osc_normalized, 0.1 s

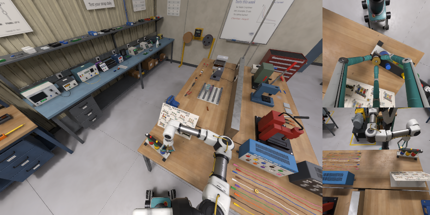R 442 -68 177, 0 0 -100, 61 79 0, 33, tips 0 -23 200, 20 11 199, -20 12 199. Base. Camera 57 -9 1136, 68 -1 -73, -2 -100 0

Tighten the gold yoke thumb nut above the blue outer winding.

[0.000, 0.000, 0.000, 0.000, 0.000, 0.000, 0.84, 0.000, 0.028, 0.000, -0.024, -0.014, 0.000, 0.024, -0.014, 0.000, 0.000, 0.000, 0.000]
